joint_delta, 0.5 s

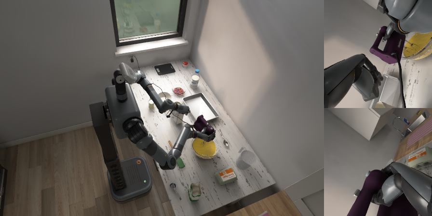R joints 28 37 -49 90 133 65 12, 691 -193 245, 96 29 2, 30 -95 -6, 27, tips 16 18 124, 25 63 123, 6 59 124, -16 81 121. L joints 41 46 -76 112 -13 -59 63, 565 27 235, 49 14 -86, -77 54 -35, 0, tips 23 -43 81, 23 -47 124, 6 -44 75, -13 -41 67. Torso joints 919. Base. Camera -47 -807 1552, 26 57 -78, 94 -35 6

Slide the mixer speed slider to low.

R448542493608503545486486t509533493i498479493m500496499r497494500 L500500500503500497499500t500499500i500498501m500500500r501500501
